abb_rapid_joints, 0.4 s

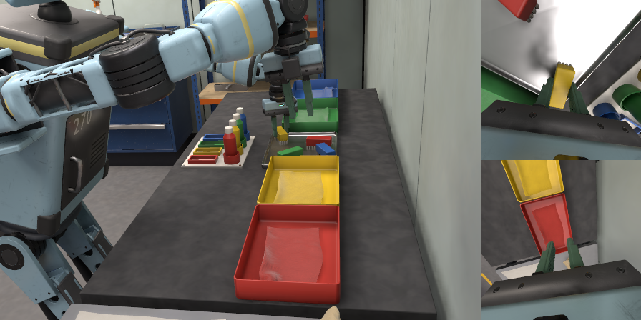R joints 118 17 -85 65 -90 97 -40, 604 -116 319, 13 -1 -99, 99 -4 13, 24. L joints 80 59 -74 66 80 -78 -65, 513 523 36, -1 1 -100, -95 -32 1, 29. Torso joints 476. Base. Camera 632 -1043 618, -16 91 -39, 99 13 -8
T_ROB_R: MoveAbsJ [117.7,16.9,-84.8,64.7,-90.3,97.3,-39.9], vmax, fine, tool0;
T_ROB_R: g_MoveTo 23.9;
T_ROB_L: MoveAbsJ [80.1,59.0,-74.0,65.8,80.1,-78.5,-65.2], vmax, fine, tool0;
T_ROB_L: g_MoveTo 29.3;
Set_torso [475.7];
Set_base [0.0,0.0,0.0];

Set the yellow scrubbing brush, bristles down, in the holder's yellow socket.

T_ROB_L: MoveAbsJ [82.2,60.6,-72.9,68.6,80.2,-82.0,-64.1], vmax, fine, tool0;
T_ROB_L: g_MoveTo 23.4;
Set_base [0.2,-0.1,0.0];
